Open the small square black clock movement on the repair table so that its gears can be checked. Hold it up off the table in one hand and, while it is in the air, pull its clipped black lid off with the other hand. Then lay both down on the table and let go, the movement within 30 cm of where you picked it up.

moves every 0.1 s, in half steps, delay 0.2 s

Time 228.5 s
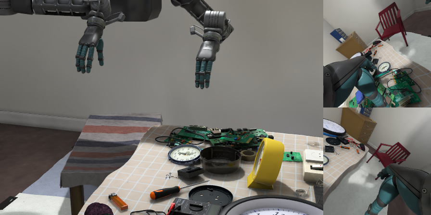C517 R442578624500600500469500405096t515488623i521606624m504606625r487607622e359524659 L536591620499600500531501595096t515512623i521394624m504394625r487393622e564560729

hold
B500505500
B500518500
B499535500
B499548500
B499554499
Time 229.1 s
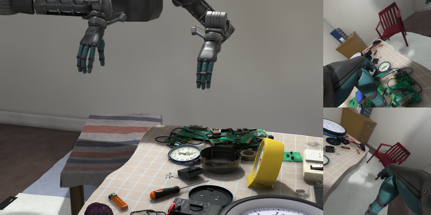C517 R447579622500600500469500405096t515488623i521606624m504606625r487607622e365524657 L541591619499600500531501595096t515512623i521394624m504394625r487393622e570560727

B499551499
B499540499
B499523500
hold
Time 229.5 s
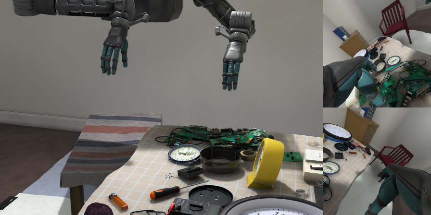C517 R468578616501600500468500405096t515488623i521606624m504606625r487607622e384524651 L562591612500600499531501595096t515512623i521394624m504394625r487393622e590560721

hold
hold
hold
hold
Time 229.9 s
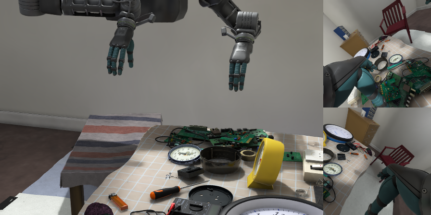C517 R468579616500600500468500405096t515488623i521606624m504606625r487607622e386524651 L563591612499600500531501595096t515512623i521394624m504394625r487393622e591560721

hold
hold
hold
hold
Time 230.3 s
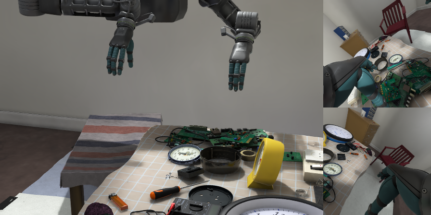C517 R469578616500600500468500405096t515488623i521606624m504606625r487607622e386524651 L563591612499600500531501595096t515512623i521394624m504394625r487393622e591560721

hold
Li499500500m500507500r500502500
Li497500500m500533494r500520501
Li495500500m501555473r501552487
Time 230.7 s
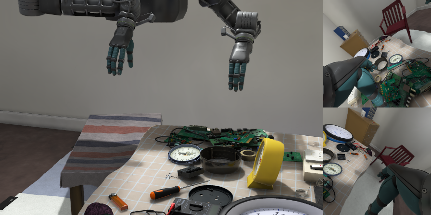C517 R469578616500600500468500405096t515488623i521606624m504606625r487607622e386524651 L563591612499600500531501595096t515512623i521394624m504395625r487394622e591560721

Li495500500m502551457r502562458
Lm502528460r502542447
Lr502515460
Lm501503492r501502486
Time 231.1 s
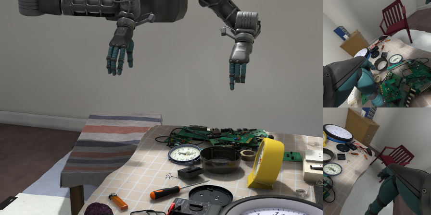C517 R469578616500600500468500405096t515488623i521606624m504606625r487607622e386524651 L563591612499600500531501595072t515512623i515395624m506455585r489459584e591560721

Lm500501495r500500494
hold
hold
hold
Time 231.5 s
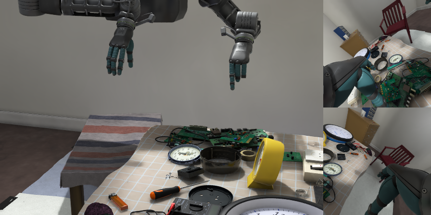C517 R469578616500600500468500405096t515488623i521606624m504606625r487607622e386524651 L563591612499600500531501595072t515512623i515395624m506457575r490460567e591560721

hold
Ri499500500m500493500r500499500
Ri497500500m500467494r500480501
Ri495500500m501444473r501448487
Ri495500500m502449457r502437457
Rm501472460r502458447
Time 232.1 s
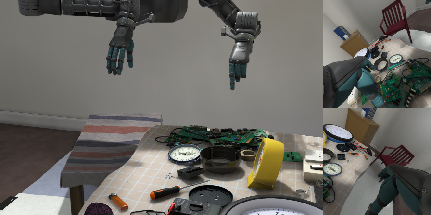C517 R469578616500600500468500405092t515488623i519606624m504584623r487594623e386524651 L563591612499600500531501595072t515512623i515395624m506457575r490460566e591560721

Rr502486460
Rm501497492r501498486
Rm501499495r500500495
Rr500500497
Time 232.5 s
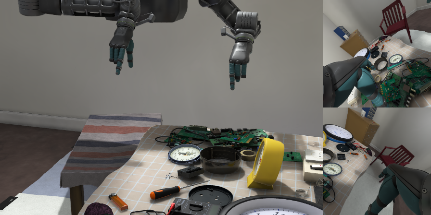C517 R469578616500600500468500405072t515488623i515605624m506544579r490540569e386524651 L563591612499600500531501595072t515512623i515395624m506457575r490460566e591560721

hold
hold
hold
hold
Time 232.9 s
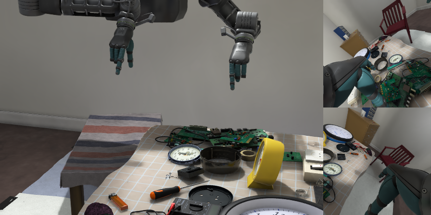C517 R469578616500600500468500405072t515488623i515605624m507543575r490540566e386524651 L563591612499600500531501595072t515512623i515395624m506457575r490460566e591560721

hold
R501504494499500496500t500508502i500490502 L491506487499504498500t500492502i500514502
R501510486498500491500t500512502 L478512472499510498500t500488502i500517502
R500518473498500485500t500508501i500491501 L462522447495516495500t500489501i500514501
R501524461497498479500t500504500 L448530427494522492500t500489500i500504500
R503530453497498472500i500501500 L438536417492526492500t500498500i500503500
R504532450495498470500t500507501i500493501m500500499r500500499 L435538412492530492500t500483500i501519499m500500497r500500498
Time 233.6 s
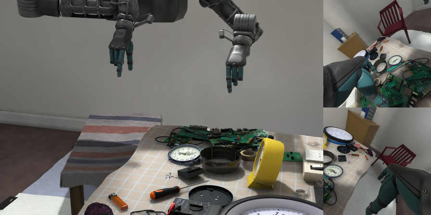C517 R470581612508600499468501405056t515498625i515595626m507543575r490540566e383527653 L558594605502600497539502592052t515500625i515411626m506457575r490460566e595563709

R506534450496500468500t500502500i500499500r500500501 L433540411494530490500t500497500i500503500m500500499r501500500
R507536448496500468500t500506501i500492501r500500499e478530523 L433540411492528490500t501482499i501515499m500500498r500500499
R505538446494500468500t500513500i500486500m500500497r500500497e482530522 L433538411492528492500t500505499i500489500m500500502r500500501e486516391
R503536447494498468500t500498499i500503499m500500501r500501500 L433540413492530492500i500491500r500500501e474518397
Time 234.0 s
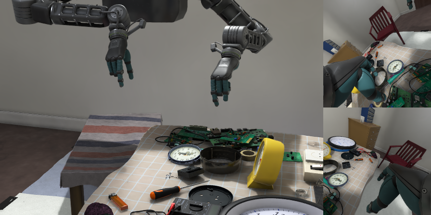C517 R471588602528596496470505405051t515502625i515591626m507543574r490540566e378533658 L545602587508599492556502583037t515490625i515420626m506457573r490460565e599565686

R504538450494498468500i500508499r500500501 L433540413492530492500i499488500e463518400
R505536448493498469500r500500502 L433540413492528492500e453518406
R507536446496498468500 L433538413494528492500e444520412
R505536446496500468500 L436540416494528492500
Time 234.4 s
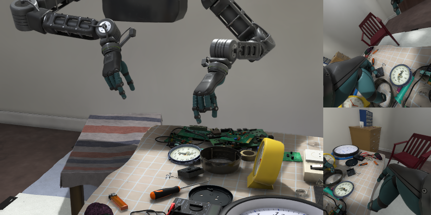C517 R473595591548587493473507404051t515502625i515592626m507543574r490540565e376540662 L532610569513598485572502569044t515494624i515412626m506457575r490460566e592569665

R505538446494500468500 L446546425493522494500
R507538448494500468500 L462554437495514497500
R508536452495498470500 L477560451498508500500
R507532456496498474500 L487560460
